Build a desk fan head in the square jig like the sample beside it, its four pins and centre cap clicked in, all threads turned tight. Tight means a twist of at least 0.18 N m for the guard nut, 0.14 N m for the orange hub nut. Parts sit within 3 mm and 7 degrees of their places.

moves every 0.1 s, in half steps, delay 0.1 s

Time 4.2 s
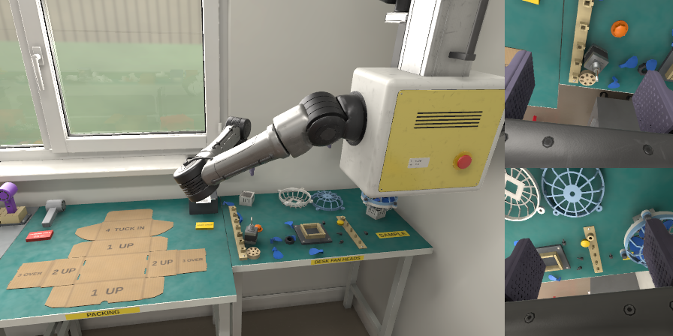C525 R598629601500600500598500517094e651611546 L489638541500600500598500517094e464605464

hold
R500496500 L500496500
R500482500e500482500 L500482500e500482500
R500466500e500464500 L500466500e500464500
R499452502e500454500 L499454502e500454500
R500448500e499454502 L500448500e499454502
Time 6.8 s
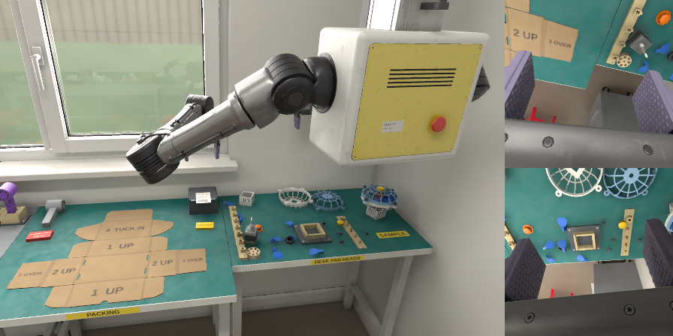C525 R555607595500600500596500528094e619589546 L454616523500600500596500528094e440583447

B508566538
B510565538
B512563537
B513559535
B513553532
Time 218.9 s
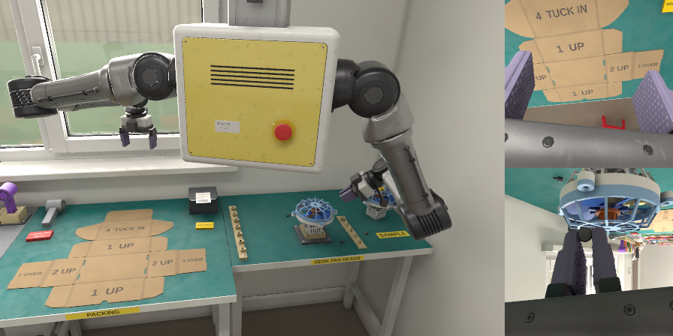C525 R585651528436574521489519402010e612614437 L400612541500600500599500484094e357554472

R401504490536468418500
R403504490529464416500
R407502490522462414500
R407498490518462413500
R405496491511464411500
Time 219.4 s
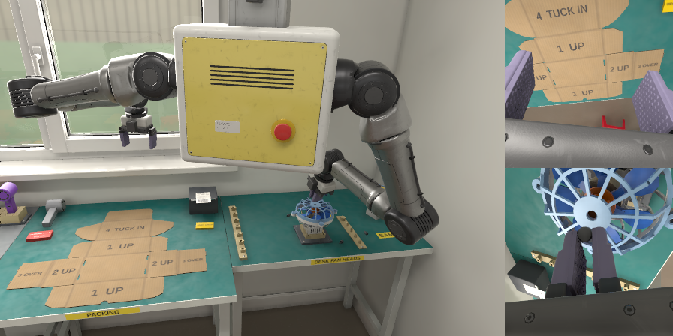C525 R558652524496594534544532416010e605618438 L400612541500600500599500484094e357554472

R412502491506468415500
R436532494502476437500
R465562494500486465500e461508522
R490564495499494484500e483504505
R499546498e493502498
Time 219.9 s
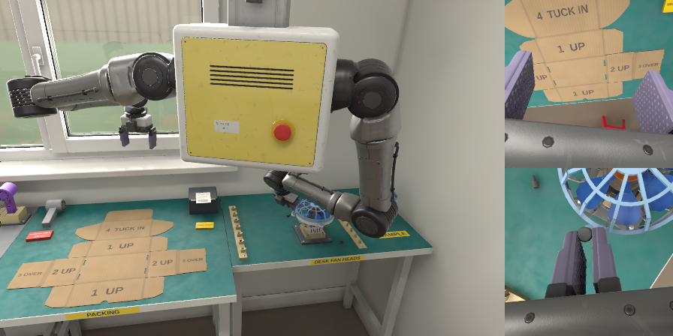C525 R541660522540582541572500430010e587623452 L399612541500600500599500484094e357554472

R500524500
hold
hold
hold
R500504500
R498510501501500502500
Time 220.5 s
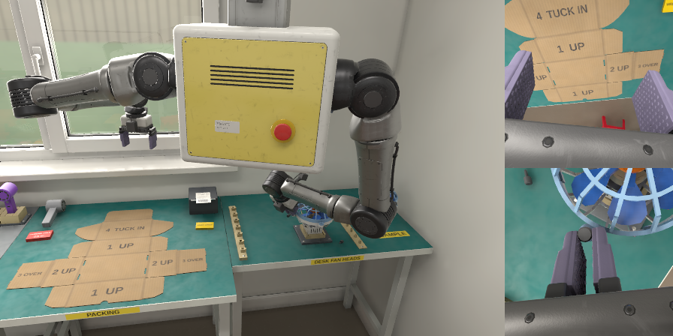C525 R541665522540582541572500431010e586623452 L399612541500600500599500484094e357554472

R498510501
R500506500
R500504500
hold
hold
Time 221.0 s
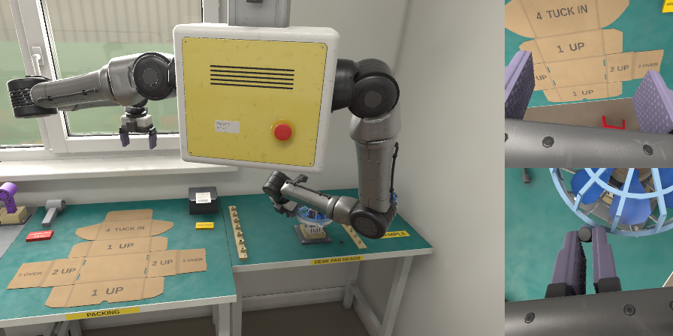C525 R541666523539582542572501431010e586623452 L399612541500600500599500484094e357554472

R500500500500500500510
R500500500500500500507
hold
hold
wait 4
R500480500
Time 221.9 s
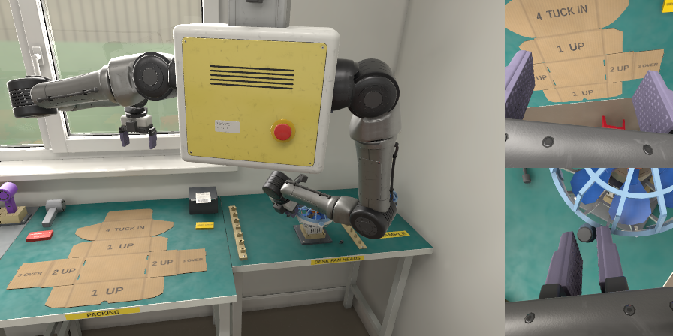C525 R541666523539582542572501431017e586623452 L399612541500600500599500484094e357554472

R502458499500500500503
R510436499495500506500
R527428498486502515500e531490507
R561456496466502533500e556482498
R590488494450502549500e573476484
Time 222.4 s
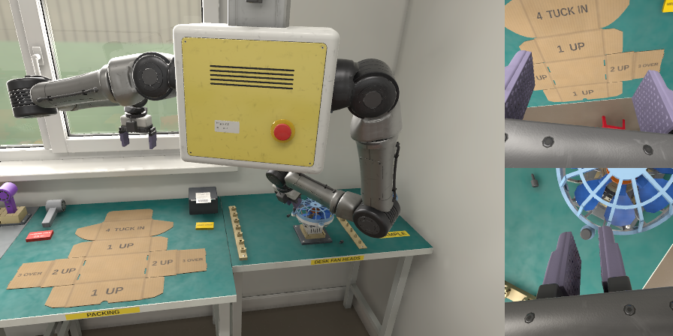C525 R543654522535586537572501430020e590622452 L399612541500600500599500484094e357554472

R603502490444502557500e574474484
R601502488443502559500
R601500488441502560500
R600498491443502559500e554464519
R595508490444502557500e568448538
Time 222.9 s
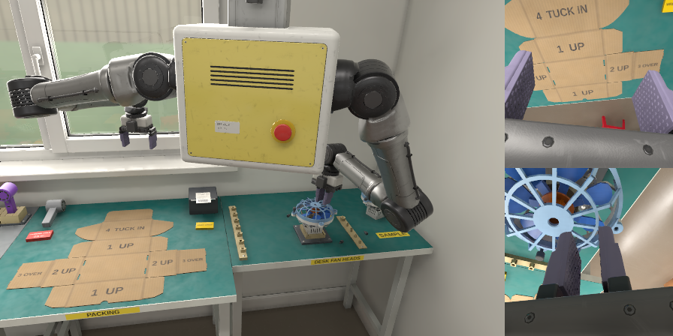C525 R570653519486598488570501428020e607615450 L399612541500600500599500484094e357554472

R589524492447500552500e566440553
R567556494460502539500e536456556
R543586497476502524500e492486550
R518598497488500510500e465508542
R501594498
